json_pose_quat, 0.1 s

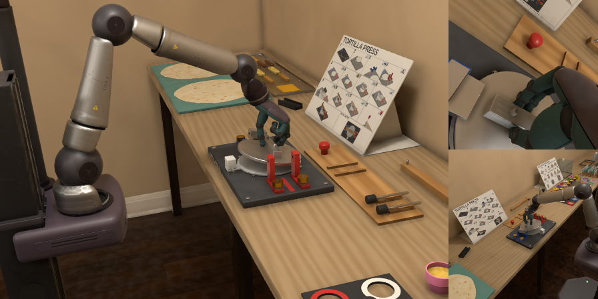R 582 80 78, -20 2 -98, 98 -6 -21, 20, tips 14 27 124, 24 62 126, 7 63 126, -10 43 56, -22 42 51. Base. Camera 122 -1322 682, 21 90 -39, 96 -25 -7
{"arm": {"position": [0.582, 0.080, 0.078], "rotation": [0.079, -0.724, -0.683, 0.067], "gripper": 0.020, "thumb": [0.014, 0.027, 0.124], "index": [0.024, 0.062, 0.126], "middle": [0.007, 0.063, 0.126], "ring": [-0.010, 0.043, 0.056], "little": [-0.022, 0.042, 0.051]}, "base": [0.000, 0.000, 0.000]}

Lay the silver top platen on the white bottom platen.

{"arm": {"position": [0.579, 0.080, 0.078], "rotation": [0.058, -0.731, -0.678, 0.045], "gripper": 0.006, "thumb": [0.019, 0.053, 0.115], "index": [0.021, 0.047, 0.121], "middle": [0.006, 0.052, 0.121], "ring": [-0.011, 0.043, 0.056], "little": [-0.021, 0.041, 0.051]}}
